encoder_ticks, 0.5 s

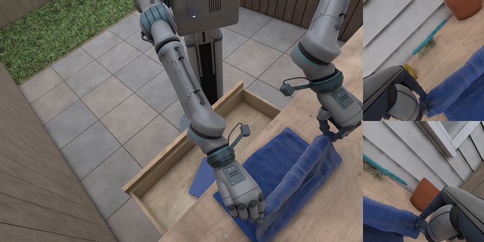R joints 106 -6 14 36 40 -4 -52, 851 -30 261, 51 15 -85, 81 25 53, 0, tips 16 46 121, 16 61 122, 7 33 71, -8 29 64, -17 32 56. L joints 121 31 51 81 57 74 -120, 695 205 262, 7 5 -100, -88 -47 -8, 0, tips 16 -44 120, 16 -60 122, 7 -33 70, -8 -29 64, -17 -31 57. Torso joints 769. Camera 938 -114 799, -57 -8 -82, 12 98 -17
3252,1978,2208,2453,2503,2004,1453,0,16,46,121,16,61,122,7,33,71,-8,29,64,-17,32,56,3421,2399,2631,2964,2696,2886,685,0,16,-44,120,16,-60,122,7,-33,70,-8,-29,64,-17,-31,57,769

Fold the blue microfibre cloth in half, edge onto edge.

3293,1895,1920,2473,2551,1704,1819,0,18,66,111,19,40,115,7,33,69,-9,29,63,-16,31,57,3428,2412,2624,3072,2687,2910,759,0,18,-59,111,19,-45,117,6,-33,70,-8,-29,63,-17,-31,57,769
